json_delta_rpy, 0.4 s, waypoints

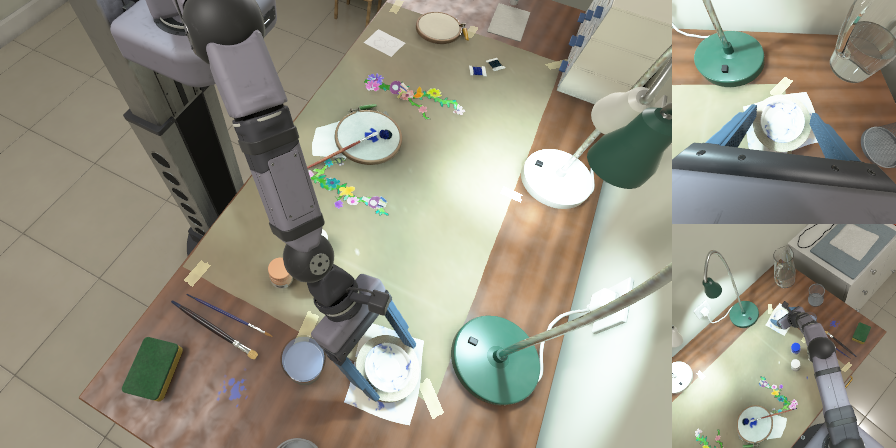R 653 -335 44, 64 -12 -76, -19 -98 0, 100. Camera 605 -494 773, -20 43 -88, 88 47 3

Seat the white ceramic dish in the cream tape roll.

{"arm": {"position": {"x": -1.0, "y": 0.4, "z": 18.6}, "rotation": {"roll": -0.1, "pitch": 0.0, "yaw": 0.4}}}
